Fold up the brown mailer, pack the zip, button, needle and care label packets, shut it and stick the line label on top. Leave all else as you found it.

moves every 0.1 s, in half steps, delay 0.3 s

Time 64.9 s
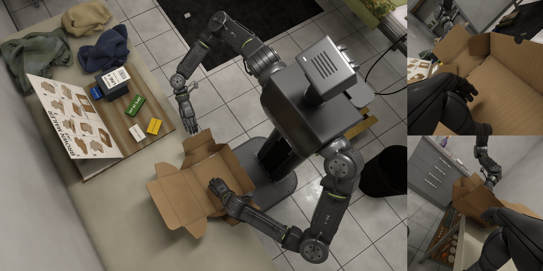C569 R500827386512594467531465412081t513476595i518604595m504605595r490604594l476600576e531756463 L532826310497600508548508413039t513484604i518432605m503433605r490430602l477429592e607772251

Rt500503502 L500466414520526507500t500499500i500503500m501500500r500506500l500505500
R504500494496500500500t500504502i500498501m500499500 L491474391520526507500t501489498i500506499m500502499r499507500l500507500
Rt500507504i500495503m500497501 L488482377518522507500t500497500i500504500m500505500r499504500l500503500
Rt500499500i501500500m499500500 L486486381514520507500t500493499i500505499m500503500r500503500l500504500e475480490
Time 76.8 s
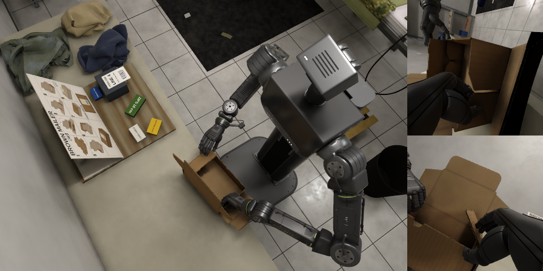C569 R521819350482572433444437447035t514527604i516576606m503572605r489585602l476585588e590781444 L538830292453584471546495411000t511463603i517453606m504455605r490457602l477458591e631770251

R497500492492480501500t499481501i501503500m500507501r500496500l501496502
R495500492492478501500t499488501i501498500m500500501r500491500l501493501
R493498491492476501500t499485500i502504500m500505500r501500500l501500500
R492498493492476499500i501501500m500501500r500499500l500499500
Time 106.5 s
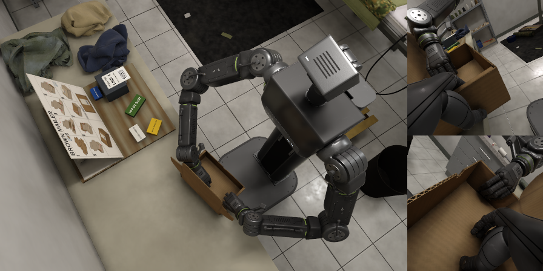C569 R512836323497600501567503425040t513513604i518564606m504566606r489566602l476568591e502772409 L546835302508597525570512430005t515471604i518454604m504453604r490453602l476453592e630789270

R500522506504500502500i502512500
R501516508502500500500m500499501 L498502502498500498500
R501510510500502496500m500499500 L498498504494498500500
R491510511i502511500 L488498505r500502499
R477508515i500507499 L473498508498500500500
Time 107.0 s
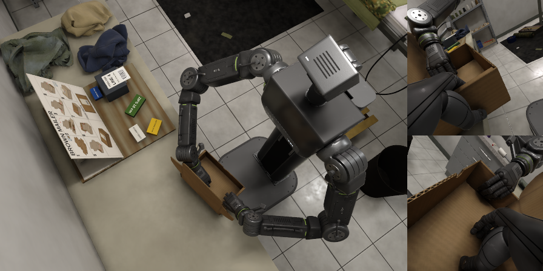C569 R512836324498600500566502425041t513513604i519567606m502566606r489566602l476568591e502772409 L546835302508597524570512429005t515471604i518454604m504453604r490453602l476453592e630788270

R459508517502502502500i500504499 L455498511500502500500i499508497l500501500
R442508522502506502500i499501499m501499500 L437498514500504500500
R424506527502510502500i499498500 L417498513500508500500
R410506532502514500500i498496500 L397498513500514500500t501481493l501502499e382496502
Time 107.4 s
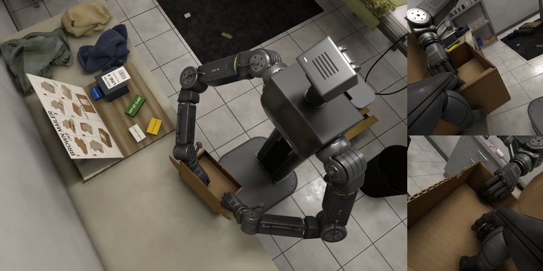C569 R509837325499600500566500424044t513513604i520575606m503565605r489566602l476568591e502771411 L542835303508597522570510429005t515470604i518453604m504452604r490453602l476452592e627790271

R397506537502518500500i498494500m501501501 L381498512500518500500e359486505
R389506539502522500500i498493500 L371500514500520500500e345470506
R391506539502522502500i499492500 L373498514500520500500e347460514
R397506537502520502500i499492500m500502501 L379498514500518502500e354448520
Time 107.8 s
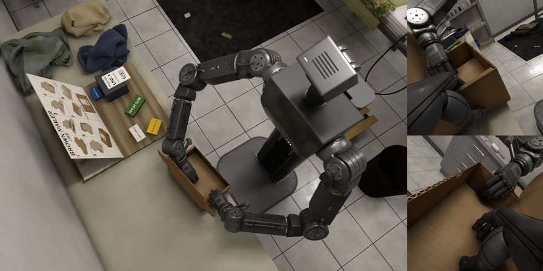C569 R494837330500600500559500420043t513513604i518574605m503564605r489566602l476568591e501769413 L525835305510597521564510424005t515470604i518453604m504452604r490452602l476452592e607790272

R412506532502514502500i500491500m500503501 L397498513500512502500e374444524
R426506527502510502500i500491500 L417500511500506502500e396444523
R443506520i500490500m500504501 L439500508500502500500e422456525
R457506515m500504501 L455498507t500486494i500507497r500502499l500501500
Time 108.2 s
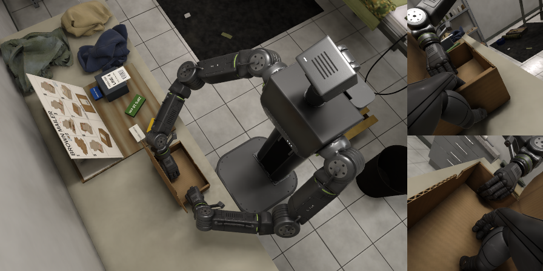C569 R474837336500600500549500413041t513513604i517569605m504564605r489566602l476568591e500767412 L501835308513597520553510416005t516470604i518453605m504452604r490452602l476452592e580781275

R473506510 L476498504t500495498i500502499m500501499r500501500l500501500
Ri500492499 L490498501498498502500t500501500i500499500m500499500r500499500l500499500
L498498500498498504500t500501500i500498500m500498500
R500504502 L502498500496498506500i500499500m500499500
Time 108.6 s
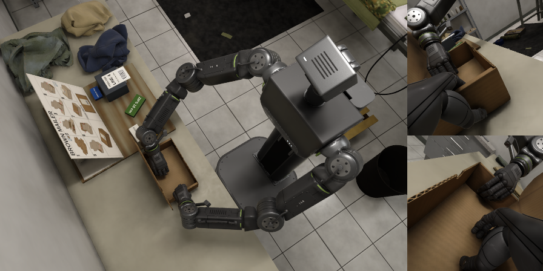C569 R467837338500600500547500412040t513513604i517566606m504566605r489566602l476568591e499767409 L494835309513597520552510415006t515471604i518453604m504452604r490452602l476452592e569775279

R502490500502502500500 L504498502496498506500i500499500m500499500r500499500l500499500
R504468500498502498500i500503501m499501501 L504496502493500508500t500502500i500497500m500497500r500497500l500497500
R510436505494506496500i500506500 L506486500491498509500t499508500i500492501m500492501r500492500l499490500
R519408513490512495500i500506500m500498499 L508470503487496513500t498505500i500496501m500497501r500495500l500494500
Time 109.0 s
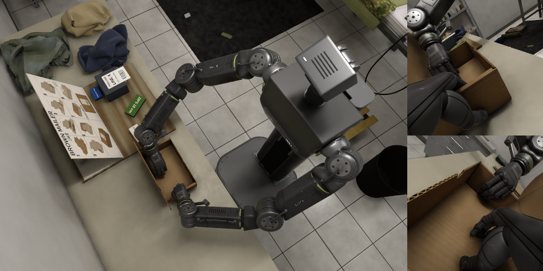C569 R466836338499600500547501412038t513513604i517559605m504567606r489566602l476568591e498766409 L493835309510598518553510416009t516473604i518451605m504451604r490451602l476451592e570776278

R526390524486518495500e498456586 L514442505485492519500t498507500i500493501m500493501r500492500l500492500
R530386528484522493500 L516416505480488525500t498502500i500497500m499498500r500497500l501497500
R525418522488518493500 L518402505480486529500t499504500i500495500m499494500r500495500l501494500
L520400501480486527500r500497500
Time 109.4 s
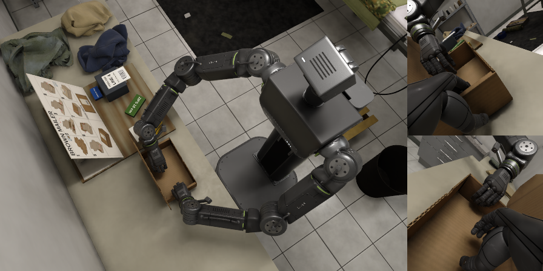C569 R468822340501600495541495409040t513513604i517565605m503567605r489566602l476568591e498761420 L494830309502599510554507416021t514478604i518445606m504445605r490444602l476443592e576777274

L535424482489486517500l500497500
L557448462496488506500
L580464441500488498500i500499500
L595466432502486494500
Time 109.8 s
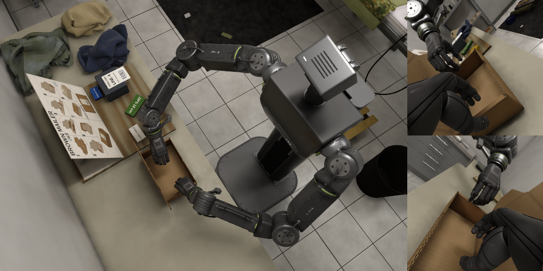C569 R471812343503599490534489406040t513513604i517566605m504566605r489566602l476568591e499757429 L497813309486599498560507420029t513482604i518440606m503439605r490439602l477437592e585776264

L607464423503484492500
L614462419503482492500
R502498500 L620460414503482492500
L622458410505482492500
